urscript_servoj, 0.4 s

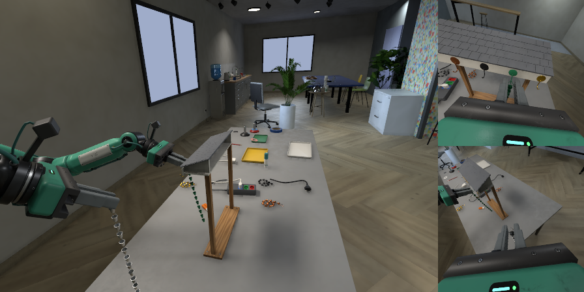R joints 50 56 -50 137 36 -79 -125, 556 -214 1198, 77 17 -62, 21 -98 0, 13. L joints 42 16 -33 81 -128 42 -19, 803 55 1105, 69 -63 -36, -67 -74 0, 14. Torso joints 794. Base. Camera 574 -639 1433, 44 83 -35, 87 -48 -5
servoj([0.8747, 0.9833, -0.8667, 2.3866, 0.6261, -1.3805, -2.1761]) # right
rq_move(224) # right
servoj([0.7278, 0.2835, -0.5679, 1.4092, -2.2258, 0.7317, -0.3249]) # left
rq_move(224) # left
set_torso([0.794])
set_base([0.000, 0.000, 0.0000])

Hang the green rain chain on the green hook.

rq_move(239) # right
servoj([0.7261, 0.2791, -0.5713, 1.3970, -2.2229, 0.7212, -0.3334]) # left
rq_move(238) # left
